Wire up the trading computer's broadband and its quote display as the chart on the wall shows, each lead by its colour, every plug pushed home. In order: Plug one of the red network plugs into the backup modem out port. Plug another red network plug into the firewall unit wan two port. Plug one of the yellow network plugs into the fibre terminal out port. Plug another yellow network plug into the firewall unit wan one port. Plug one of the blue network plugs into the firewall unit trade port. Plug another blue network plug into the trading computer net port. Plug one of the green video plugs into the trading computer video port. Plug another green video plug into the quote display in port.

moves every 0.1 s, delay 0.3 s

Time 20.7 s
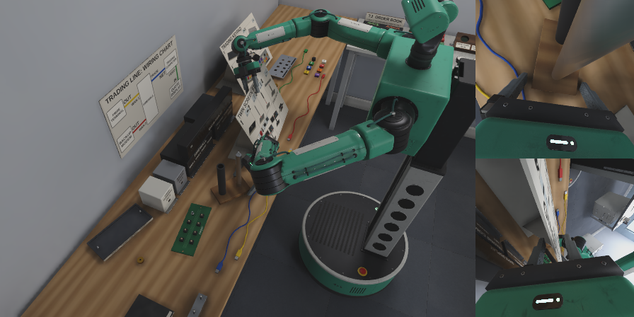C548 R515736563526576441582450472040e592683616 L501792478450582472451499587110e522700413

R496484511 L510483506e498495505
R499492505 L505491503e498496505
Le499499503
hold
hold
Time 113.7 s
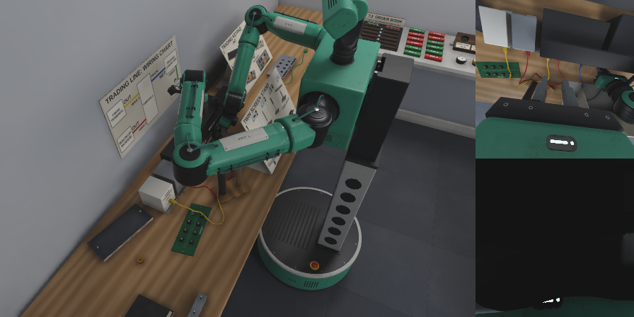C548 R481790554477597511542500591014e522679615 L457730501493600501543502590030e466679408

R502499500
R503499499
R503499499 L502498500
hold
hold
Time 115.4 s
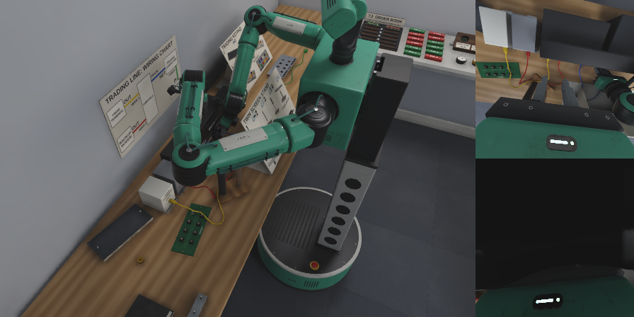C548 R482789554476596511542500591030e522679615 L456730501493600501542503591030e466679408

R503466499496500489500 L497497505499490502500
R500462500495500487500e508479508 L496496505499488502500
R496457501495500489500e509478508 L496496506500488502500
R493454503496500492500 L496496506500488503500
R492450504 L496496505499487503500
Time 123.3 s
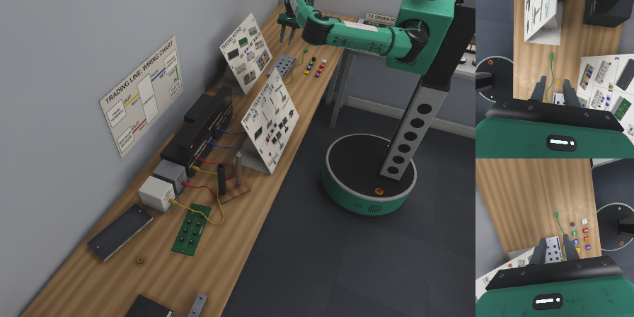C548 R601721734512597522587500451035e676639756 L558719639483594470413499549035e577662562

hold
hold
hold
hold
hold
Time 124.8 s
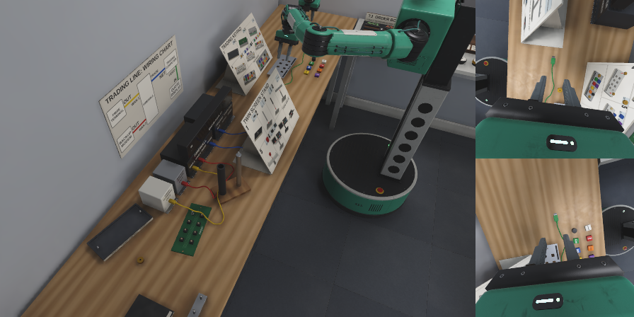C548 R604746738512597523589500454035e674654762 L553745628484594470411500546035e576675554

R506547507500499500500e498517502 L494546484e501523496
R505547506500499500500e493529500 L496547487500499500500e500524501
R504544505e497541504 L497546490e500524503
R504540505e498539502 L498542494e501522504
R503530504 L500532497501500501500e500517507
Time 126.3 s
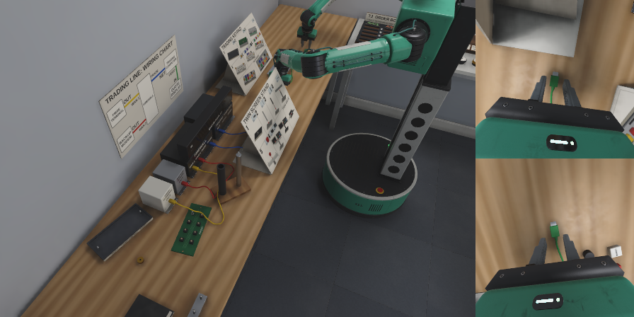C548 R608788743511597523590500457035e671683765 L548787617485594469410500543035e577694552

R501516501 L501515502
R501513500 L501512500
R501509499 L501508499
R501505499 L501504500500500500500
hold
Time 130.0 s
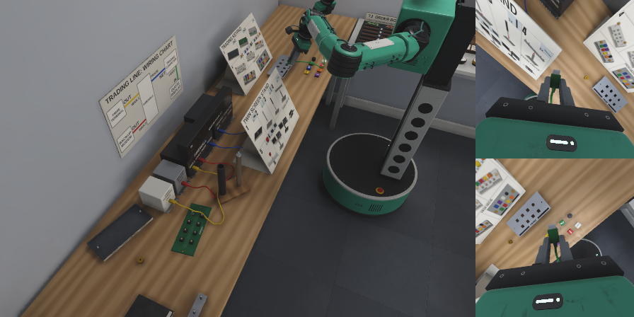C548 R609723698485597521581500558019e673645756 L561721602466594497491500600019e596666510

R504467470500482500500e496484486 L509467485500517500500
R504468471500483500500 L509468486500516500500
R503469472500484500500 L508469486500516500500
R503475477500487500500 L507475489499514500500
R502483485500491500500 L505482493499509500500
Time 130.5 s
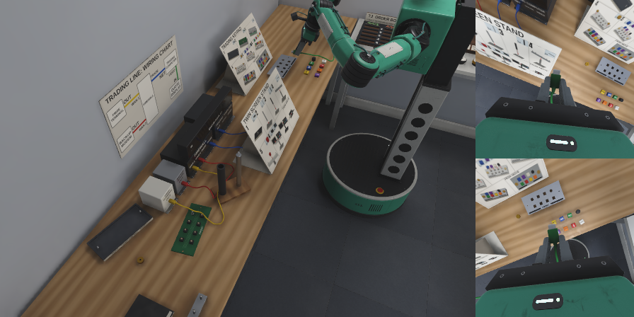C548 R610704680478596515555500583019e671636750 L566702593467594510527499596019e606667498

R502490492499494500500 L504489497500505501500
hold
R502499501500500500500 L502498501500501500500
hold
L501499500
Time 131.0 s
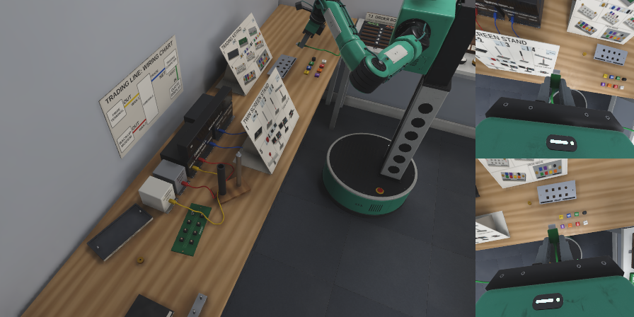C548 R610696672476597510542500591019e669634747 L568694589469594515542500591019e610667494

hold
hold
R502499502 Le500496501
L502499502
hold
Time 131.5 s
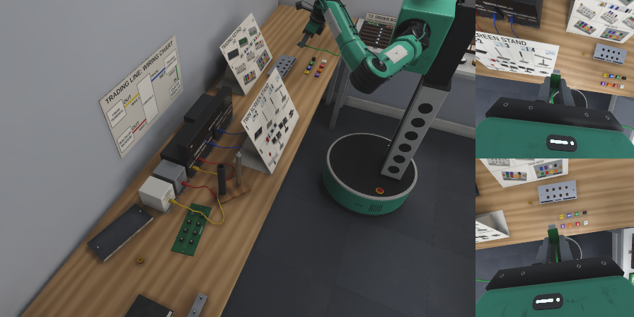C548 R610696672476597511542500591019e669633746 L567694589469594515542500591019e610667494

hold
hold
B501502500
B503506500
B506513500
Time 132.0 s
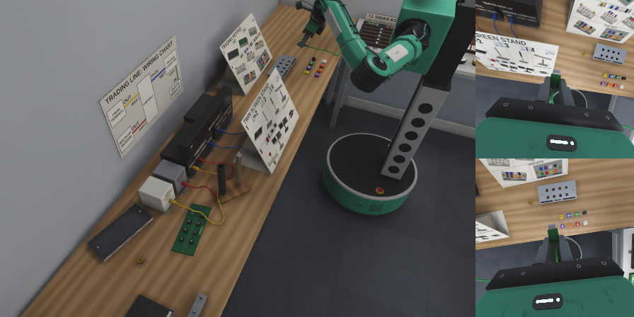C548 R610696672476597511542500591019e669633746 L567694589469594515542500591019e610666495

B509520500
B512528500
B515534500
B518540500
B521546500
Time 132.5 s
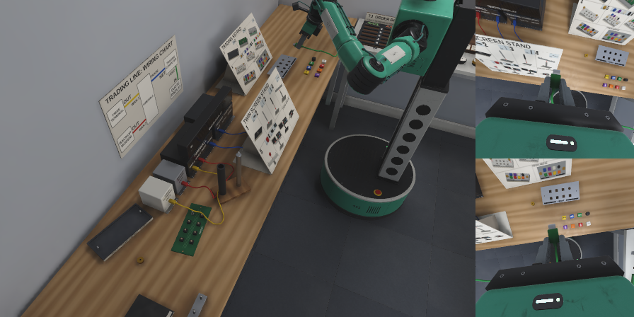C548 R604696667476597511542500591019e662634740 L561694584469594514542500591019e603666489

B523551500
B524555500
B526558500
B527561500
B529564500
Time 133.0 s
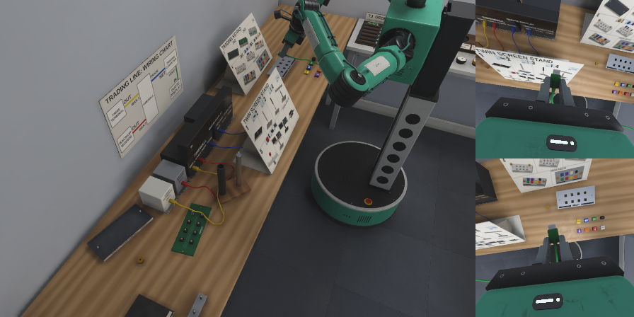C548 R580696646476597511542500591019e641633722 L537694563469594515542500591019e582666470

L501499500 B529565500
B529565501
B529566501
B529565500
B529563500
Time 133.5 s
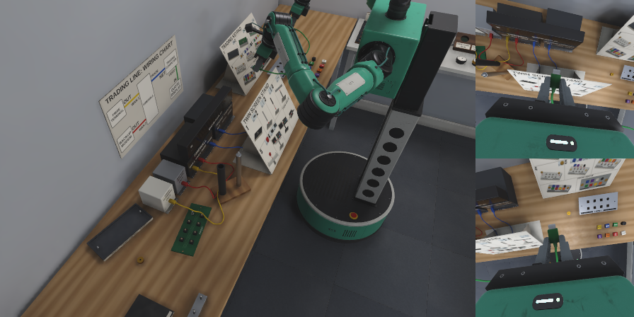C548 R554696623476597511542500591019e613633697 L511694540469594515542500591019e554667445

B527559500
B526557500
B523552500
B521548501
B519544500
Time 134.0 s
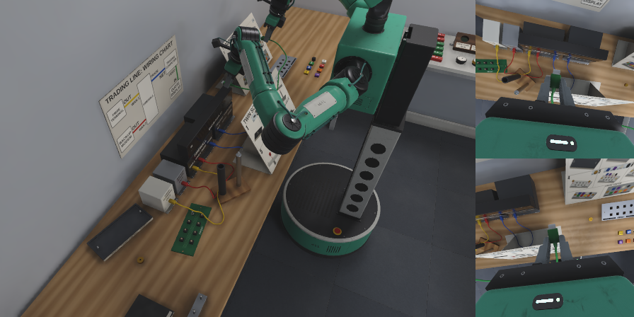C548 R524696597476597511542500591019e585633674 L481694514469594515542500591019e526666421

B517537500
B514531500
B511525500
B507517500
B505510500
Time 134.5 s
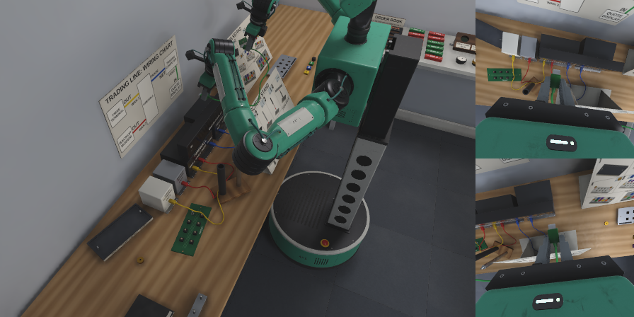C548 R508696583476597511542500591019e567633658 L465694500469594515542500591019e508666405

hold
hold
hold
hold
hold
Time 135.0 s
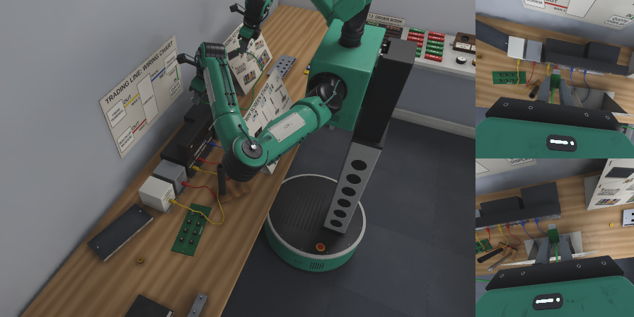C548 R504696580476597511542500591019e563633654 L461694496469594515542500591019e503666402

R494500503 L494500503
R487500508 L487500508
R475501514 L475500514
R465502518 L465502518
R462507518 L463507518
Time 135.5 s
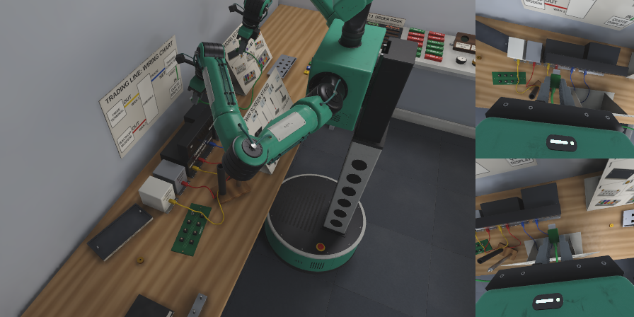C548 R501696581476597511542500591019e562634654 L458694498469594515542500591019e502666404

R465512516e489512497 L468515515e484497517
R476523511e489514498 L479526510e490502511
R489534506e489518500 L491535505e494509504
R499543501500500500500e489522502 L500543501e498514499
R506546497499500499500e489522502 L507546498e502515496
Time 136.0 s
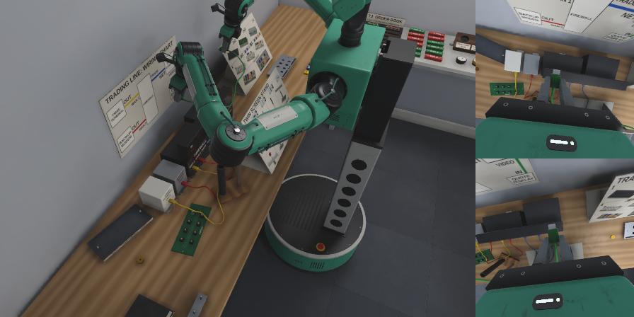C548 R482704590477597511542500591019e556641654 L440704506469594514542500591019e493664413

R515544491497500495500e490522501 L515544493e506516490
R523541486496500492500 L522542489e510516486
R527541484495500489500 L528539486e514515482
R526541485494500488500 L531537484
R523545489494500488500 L530538486
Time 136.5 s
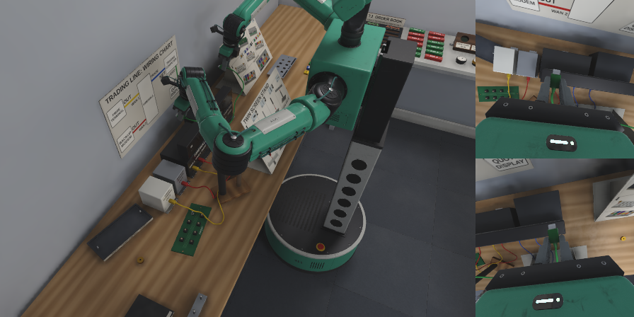C548 R488728585485599507542500591019e551652654 L446728503469594514542500591019e496672408

R518547493496500491500 L524540489
R512548496497500494500 L517543492
R507549497 L511543495
R503549499500501500500e491526494 L505538499
R501549500501501503500 L500532501
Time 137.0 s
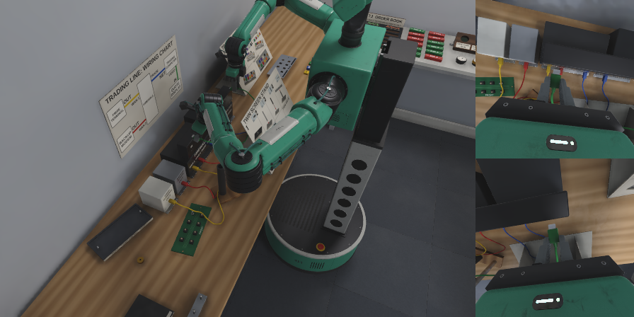C548 R497751581502600499542500591019e546668654 L458748496469594514542500591019e503680401

R501545500503500508500 L497521502
R503541500505500512500 L496510503
R504535500506499513500 L497503503
R504529500505499513500 L498500502
R502522500504500510500
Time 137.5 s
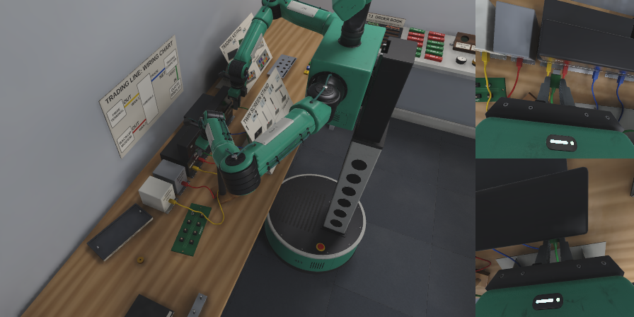C548 R498779580490599505543500590019e542681651 L457764497469594514542500591019e500683403

R501516501503500507500
R500511501
R500506501501500502500
R500502501
hold
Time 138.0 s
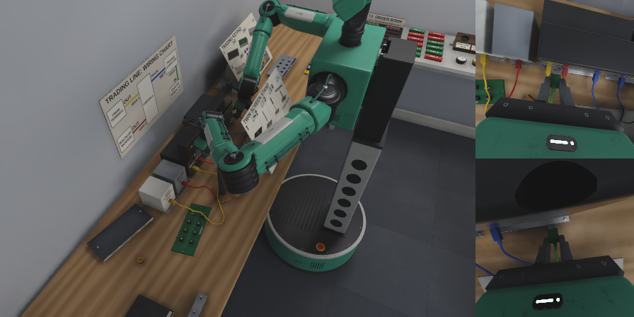C548 R498789580477597511542500591019e540688648 L456764497469594514542500591019e499683404

hold
hold
hold
hold
R499499502 L499499502
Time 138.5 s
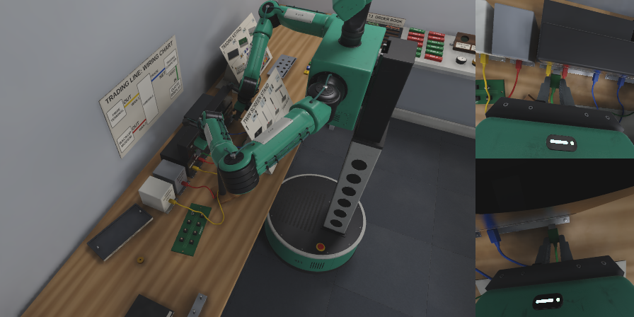C548 R498790580477597511542500591019e540688648 L456764497469594514542500591019e499683404

R496500504 L497500503
R495500504 L495501503499499501500
R495500504e500501500 L494500503e493497507
R494499504500500501500e499498499 L494499503e493496505
R493500504 L494498504
R491500505 L493498505501500501500
R490500505 L491498505
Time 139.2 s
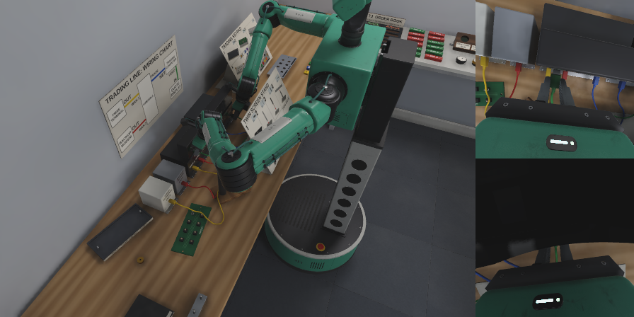C548 R495790582477597511542500591019e540688648 L453765498468594513541501591019e497683406

R490500505 L491498505
hold
hold
R499500502 L499498501
R502500500 L503498500
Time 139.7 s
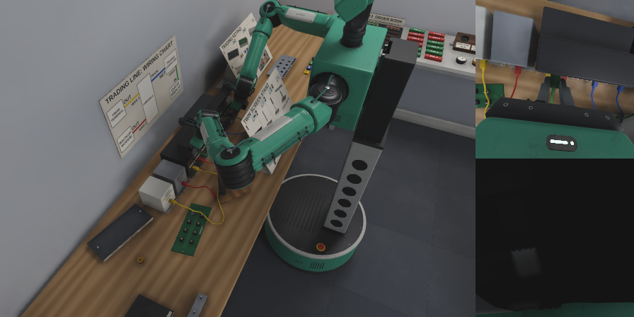C548 R494790582477597511542500591019e540688648 L452764499469594513541501591019e495683408

R503500500
L503498500
L503498500500500501500
hold
hold
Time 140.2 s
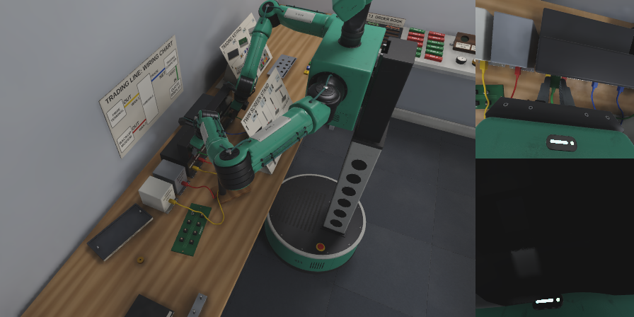C548 R494790582476596511542500591019e540688648 L452765499468594514542501591019e496683407

R503499500500500500516 L502498500500500500516
hold
hold
L503498500
hold
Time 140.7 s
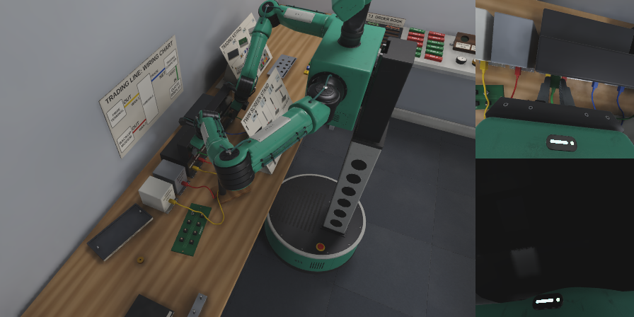C548 R494790582476596511542500591035e540688648 L452765499467594514542501591019e496683407

hold
hold
hold
hold
R502495500 L502494500
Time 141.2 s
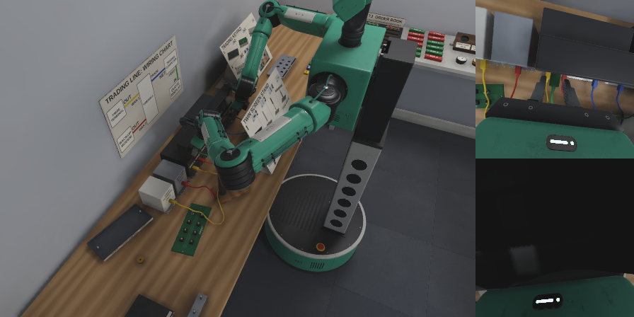C548 R494790582476596511542500591035e540688648 L452764499467594514542501591035e497683406

R504489499 L504487499
R504479499499500497500 L506476498
R503471499498500494500 L507467497
R502466500496500490500 L502462492
R499463501495500488500 L497464487
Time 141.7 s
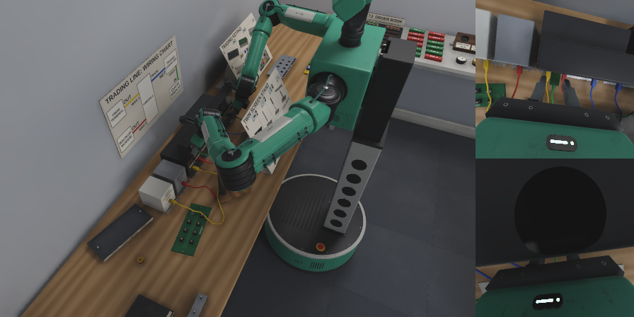C548 R495783582479597510542500591035e540685649 L454757498467594514542501591035e498682405

R496459502495500489500 L488472480
R494455503496500491500 L483482475
R494451503498500494500e504475501 L485490478
R494449504 L489494485500500501500
R496447503 L495497493
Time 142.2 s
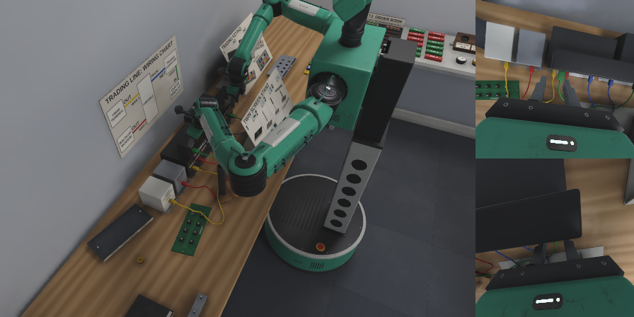C548 R494765582496600503542499591035e544674652 L449743490468594514542501591035e507680398

R500448501
R504451497501501500500
R508457495502502499505e504475495
R510468493502506498500e501478492
R511479491503510498500
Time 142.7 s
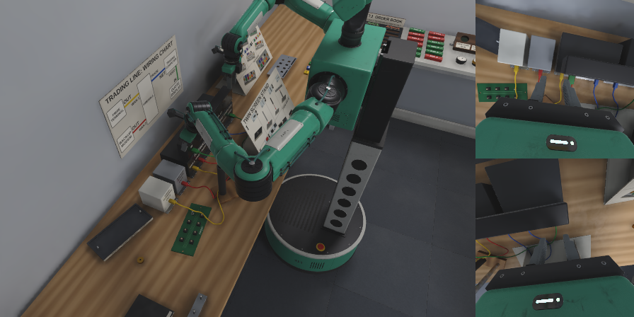C548 R492737583498600503543499590035e547659653 L446742486467593514542501591035e509680396

R512489491504513497500
R512496492505516495500
R512499492505517495500
R512499491505517495500
R512499491504517496500
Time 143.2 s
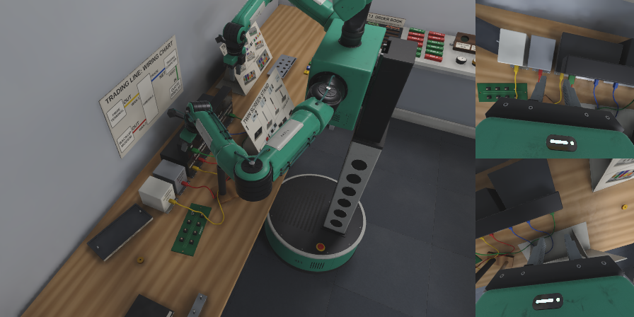C548 R498727577506599510562489578040e546650648 L446742485467593514542501591035e509680396

R512499491504517496500
R512499492505516495500
R512498492505517495500
R511498491504517495500e494496486
R511498491504516495500
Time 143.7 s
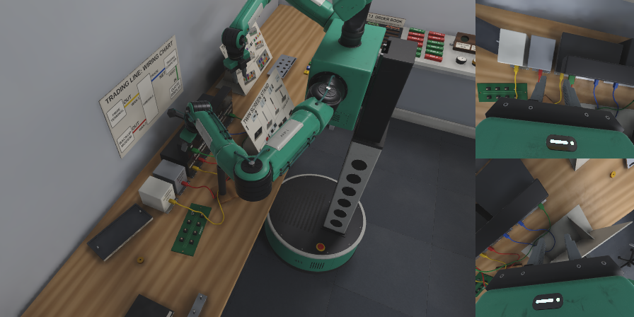C548 R503727573517597515580478556040e542648640 L446742485467593514542501591035e509680396

R512499491504516495500
R511499491504517495500
R510498491505517495500
R510498491505516495500
R511498490504517495500
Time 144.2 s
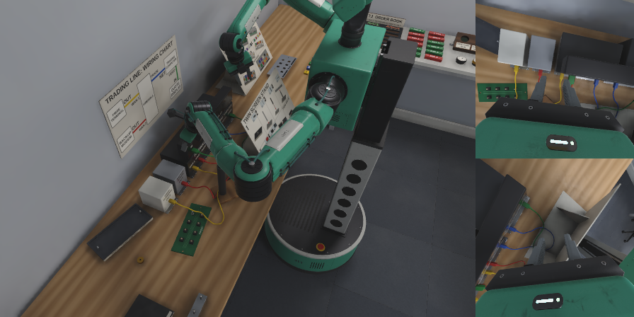C548 R508726567531594515590466526040e539646634 L446742485467593514542501591035e509681396

R511498490504517495500
R510498491504516495500e496499491
R509498491504516495500e497498492
R509498490504517496500
R510500491504516496500
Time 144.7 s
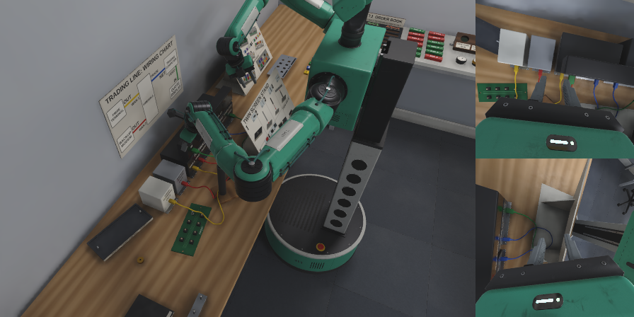C548 R513725562544589511590456494040e537646629 L446742485467593514542501591035e509681396

R512504493504513496500
R513509495503511496500
R512510497501507498500
R510509499500503499500
R507506500
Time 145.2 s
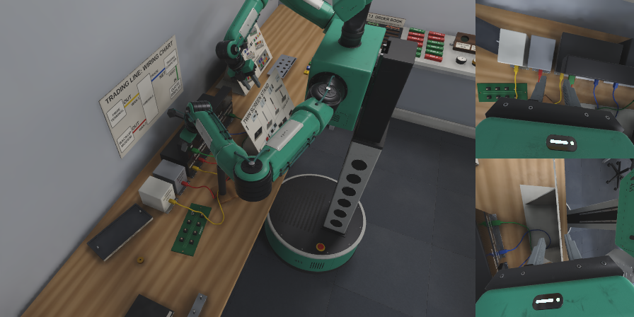C548 R518727557553585504581451467040e536646628 L446742485467593514542501591035e509681396

hold
hold
hold
R505502500
R509506500
R513510500
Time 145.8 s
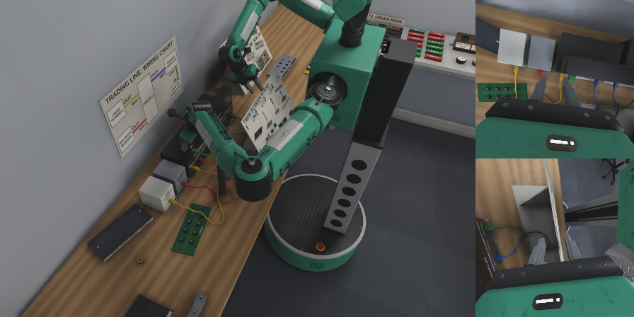C548 R520730557554584503579450465040e536647628 L446742485467593514542501591035e509681396

R515513499
R514514500500501501500
R511512500e498503498
R508509501500500500500
R506506501
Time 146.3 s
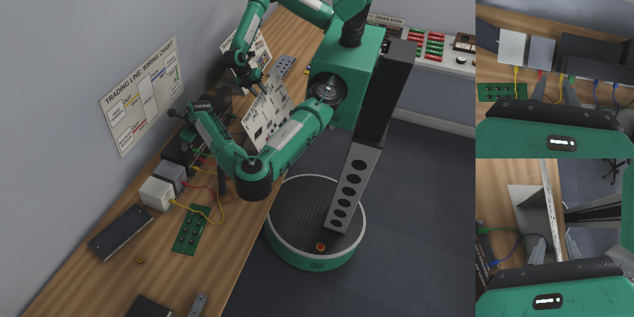C548 R526737556554584502579451464040e535650629 L446742485467593514542501591035e509681396

R504503501
hold
hold
R501500500500500500460
hold
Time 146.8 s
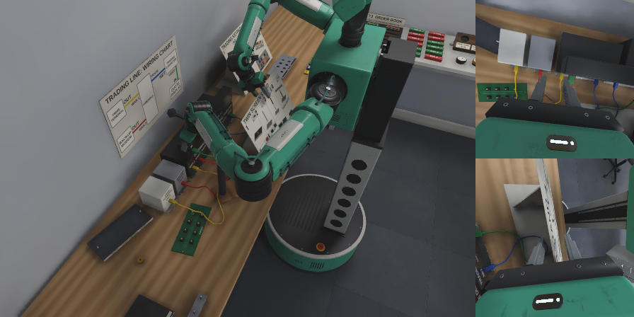C548 R528739556554584503579450464040e535650629 L446742485467593514542501591035e509680396

hold
hold
R502499501
hold
hold
